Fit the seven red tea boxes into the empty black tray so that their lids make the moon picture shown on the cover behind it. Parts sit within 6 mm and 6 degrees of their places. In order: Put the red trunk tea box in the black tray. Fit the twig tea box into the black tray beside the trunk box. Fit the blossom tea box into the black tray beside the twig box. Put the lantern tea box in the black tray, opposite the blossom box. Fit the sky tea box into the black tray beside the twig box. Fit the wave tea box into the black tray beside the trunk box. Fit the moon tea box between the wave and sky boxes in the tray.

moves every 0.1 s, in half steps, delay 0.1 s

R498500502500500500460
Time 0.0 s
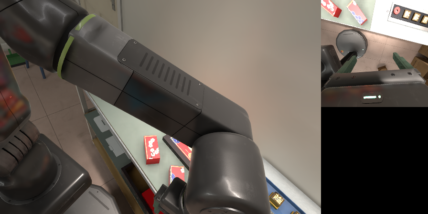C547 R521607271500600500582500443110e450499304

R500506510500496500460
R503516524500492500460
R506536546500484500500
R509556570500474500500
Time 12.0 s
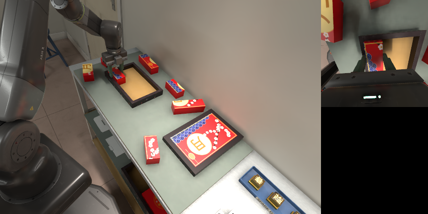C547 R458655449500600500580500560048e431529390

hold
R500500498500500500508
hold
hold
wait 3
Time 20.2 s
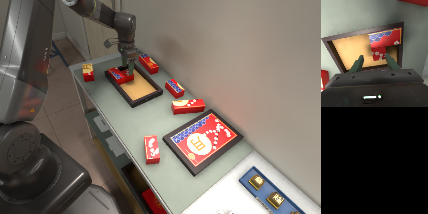C547 R475644442500600500455500589065e440522381

R538494390500562500500
R536498391500562500500
R536500389500562500500
R536498389500560500500
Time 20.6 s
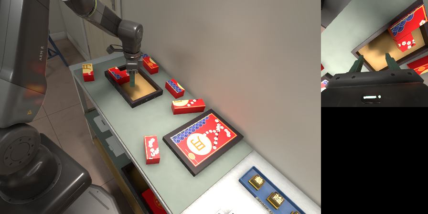C547 R483643418500600500501500600065e444514369

R536498391500560500500
R536498391498562500500
R536500391498562500500
R536500393500560500500
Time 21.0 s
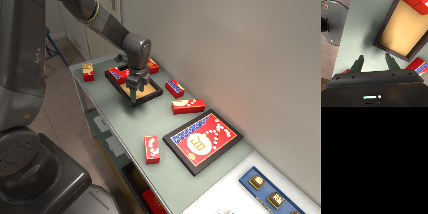C547 R490643396499600501542500591065e448510360

R536498391500560500500
R536498391498562500500
R536498391498562498500
R536498395498558498500
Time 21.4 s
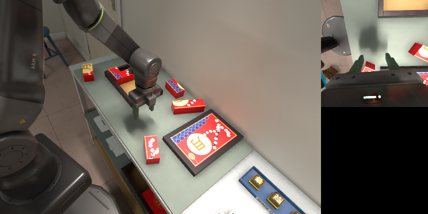C547 R499643369499600501583500556065e454506345

R532500401498554500500
R525500421498544500500
R518498447500530500500
R509500472500516498500
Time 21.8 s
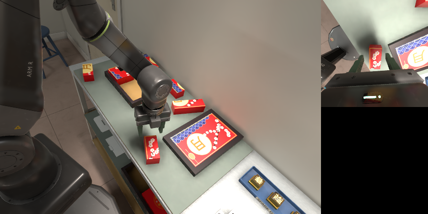C547 R505643349500600501598500521065e459506337

R504504490
R498504500498500500500
hold
hold
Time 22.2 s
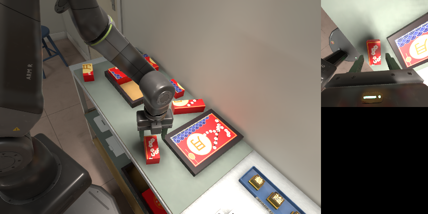C547 R506644347500600500599500517065e460506337

hold
hold
hold
R496500500
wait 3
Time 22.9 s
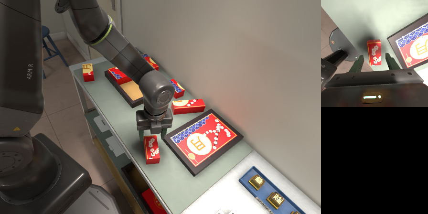C547 R506644347500600500599500517065e459506337

R498522502500502500500
R496544502500504500500
R498550500
R498544500
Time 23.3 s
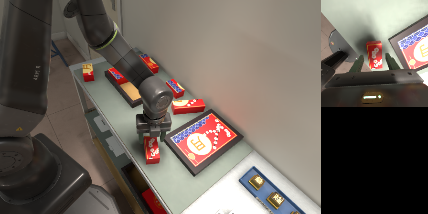C547 R506652348500600500599500515065e465510341

R498532500
R498518500500500498481
R498508498
hold
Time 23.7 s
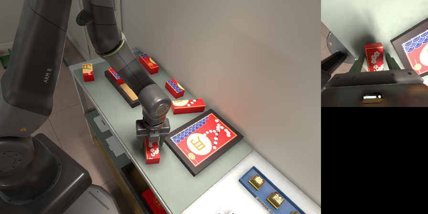C547 R506657348500600500599500515059e469513344

hold
R498494500
R498476500
R498454502500500500497
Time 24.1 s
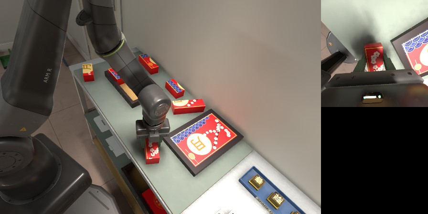C547 R506655348500600500599500515048e468512343

R493440516500504500500
R487436539500510500500
R479448573500518500500
R470464599500526500500
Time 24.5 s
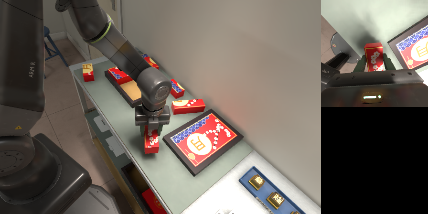C547 R503642357500600500600500507048e456506341

R466480611500530500500
R466492613502530500500
R466500613502530502500
R466500613502530502500
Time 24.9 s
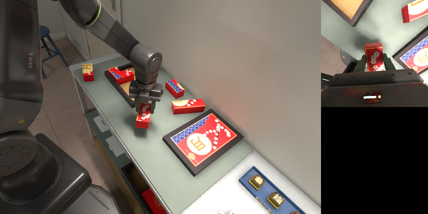C547 R496640382500600500599500484048e450507351

R466500613500528500500
R466500611500528500500
R466500611502530500500
R466500611502530500500
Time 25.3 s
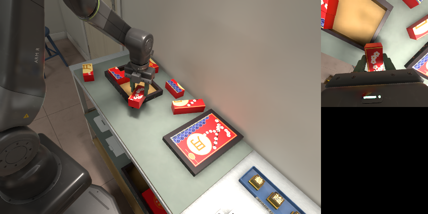C547 R489640407500600500593499463048e446512363

R466500611502528500500
R468500611502528500500
R468498611502530500500
R468498609500530502500
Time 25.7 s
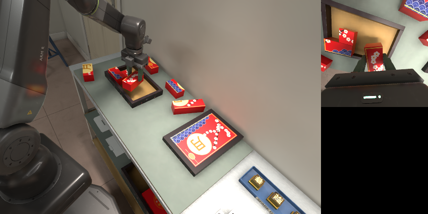C547 R482640432501600500582499443048e442519376

R468498609500528502500
R468500609502528500500
R468500603502528500500
R471502591502524500500
